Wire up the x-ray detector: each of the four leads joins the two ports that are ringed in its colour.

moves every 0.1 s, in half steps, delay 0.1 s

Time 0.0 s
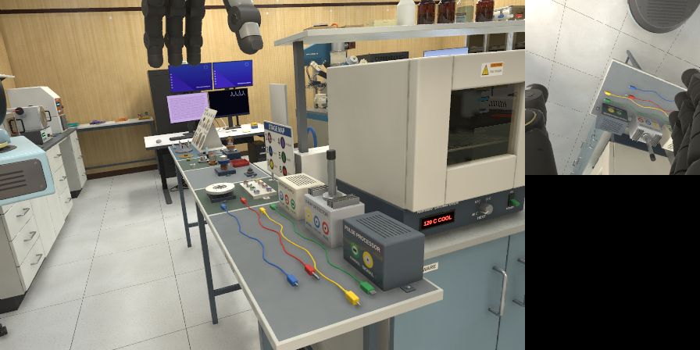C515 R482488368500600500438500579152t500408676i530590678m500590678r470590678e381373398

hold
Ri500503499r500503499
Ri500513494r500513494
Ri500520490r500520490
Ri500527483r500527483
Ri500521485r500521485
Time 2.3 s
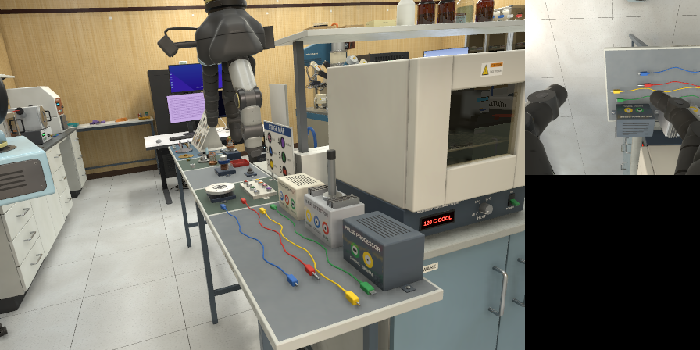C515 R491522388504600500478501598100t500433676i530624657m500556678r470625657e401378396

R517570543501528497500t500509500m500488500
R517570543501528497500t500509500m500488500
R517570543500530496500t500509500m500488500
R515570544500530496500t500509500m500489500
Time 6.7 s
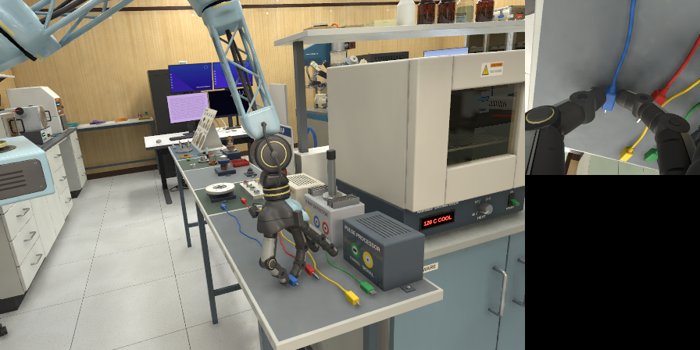C515 R507608430509599488577501564009t500480675i530621660m500513676r470621660e462432444

R501500502i500492506r500492506
R501490502500496500500i500492506r500492506
R501476502500492500500t500527487i500492505m500461476r500492505
R500460504500480500500t500522490i500492505m500467482r500492505
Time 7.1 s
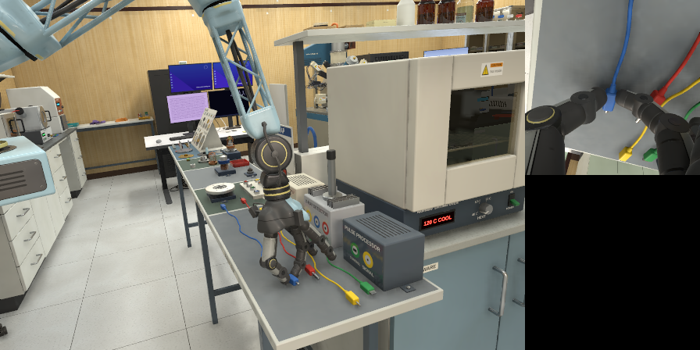C515 R507608430509599488576501565008t500481674i530612667m500513676r470612667e462431444

R499456512500470500500t500516494i500492505m500475488r500492505
R503462526500464500500t500514495i500492505m500479490r500492505
R502472538500462500500t500517493i500495503m500474487r500495503
R502482546500462500500t500521491i500499500m500470484r500499500
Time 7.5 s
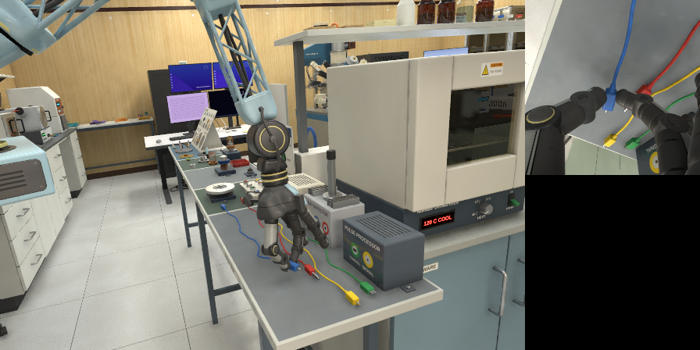C515 R507599433511599490562501578009t500481675i530602674m500513677r470602674e458424442

R503490548500462500500t500524489i500502499m500466480r500502499
R505496552500462500500t500527487i500501499m500462477r500501499
R505500552500462500500t500529485m500458473
R502502551501462502500
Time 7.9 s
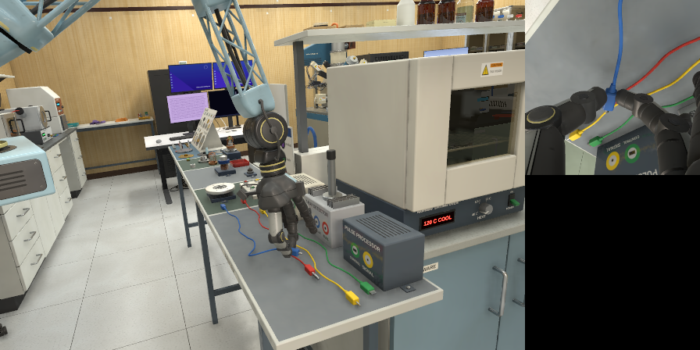C515 R508597443513599493538501593008t500481675i530601674m500513677r470601674e456422443

R502500549501462502500i500498501r500498501
R503500548502464499500r500497501
R504500550502464499500
R502500551502462499500
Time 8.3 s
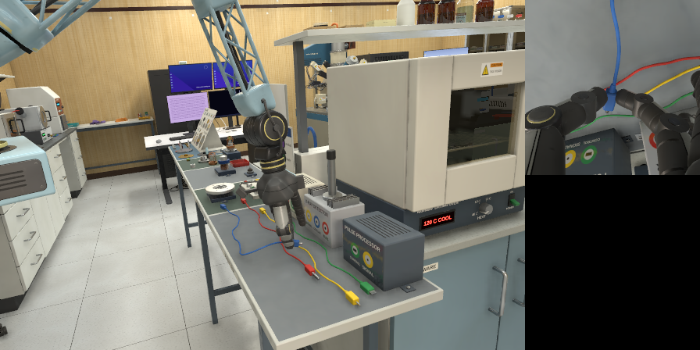C515 R509597453514599497511501599008t500482674i530599675m500513677r470599675e456422444

R504500550500462500500i500499500r500497501
R504500550500462500500
R507500551500462500500
R510500549502462499500i500497501
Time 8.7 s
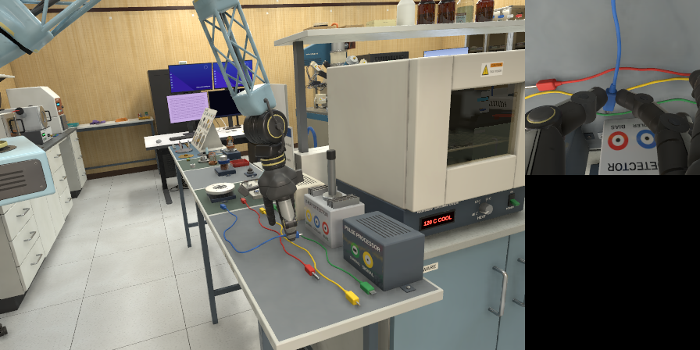C515 R510597464515599501483502599008t500482674i530597675m500513677r470595676e457424444

R515502544503464501500
R520502537501466502500
R525502530500472500500
R527502520502484499500
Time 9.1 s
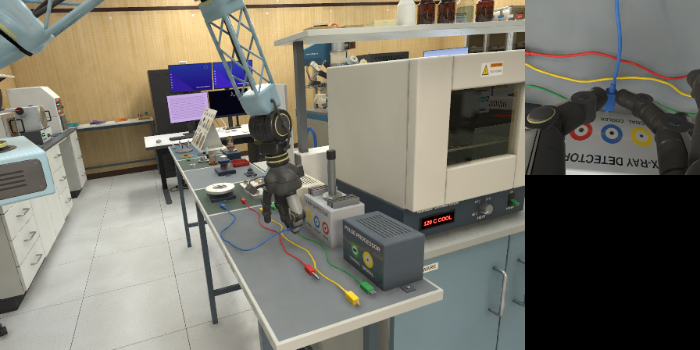C515 R513597474513599505458501591008t500482674i530595676m500513677r470595676e460426440

R523502513502494499500
R515502503t500526487i500499500m500460476
Rt500521490i500496502m500467482r500496502
Rt500516493i500493503m500474487r500493503
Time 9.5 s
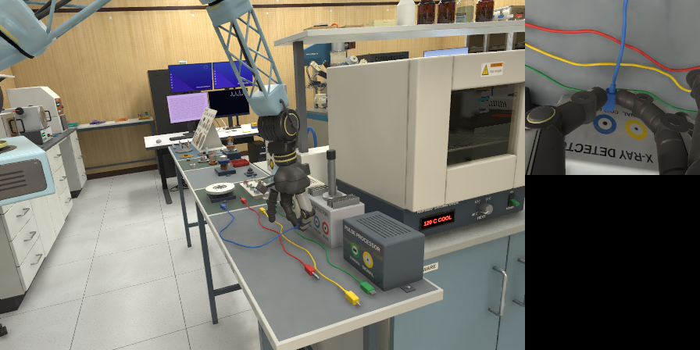C515 R517598477513599506451501587008t500482674i530594676m500513677r470595676e463429438

R498498501500500500500t500512495i500496502m500481491r500495502
Ri500500499r500499500
R501500502i500503499r500503499
R504500503
